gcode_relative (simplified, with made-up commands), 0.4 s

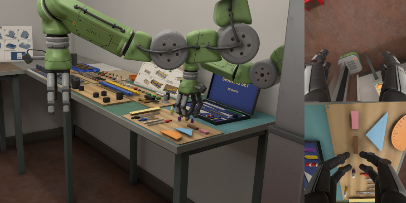R 487 -56 49, 0 0 -100, -4 100 0, 22, tips 18 -20 146, 18 18 147, -18 18 147, -18 -18 147. L 320 532 217, 0 0 -100, 92 -38 0, 126, tips 18 74 147, 18 -74 147, -18 -74 147, -18 74 147. Base. Camera -635 862 495, 80 -53 -26, -55 -84 3

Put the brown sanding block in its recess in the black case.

T1 G91 G1 X-0.6 Y1.9 Z-6.9 A0.0 B0.0 C0.0 S12.9
T1 M100 (thumb) 0.0 3.4 -0.3
T1 M100 (index) 0.0 -1.2 -0.1
T1 M100 (middle) 0.0 -1.2 -0.1
T1 M100 (ring) 0.0 1.2 -0.1
